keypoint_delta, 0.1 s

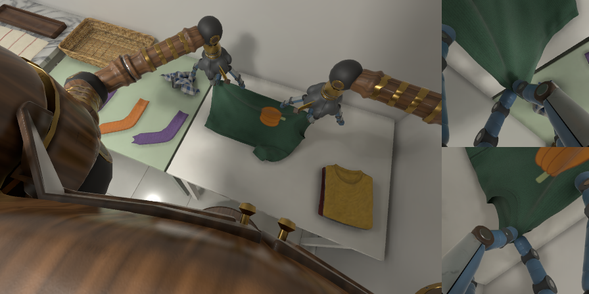R 369 723 473, 7 98 19, 35 -20 91, 0, tips 0 -9 179, 116 0 177, 0 11 179, -124 0 174. L -15 725 653, 7 98 18, -32 20 -93, 0, tips 0 8 180, 116 0 177, 0 -11 179, -116 0 177. Base. Camera 917, 0 91 41, 100 0 0

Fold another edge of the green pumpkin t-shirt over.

R501473500504497512501498503t500524484i500500499m500466475r495500496 L499473497502498508503497507t500473481i500500500m500535473r500500500 B500500500
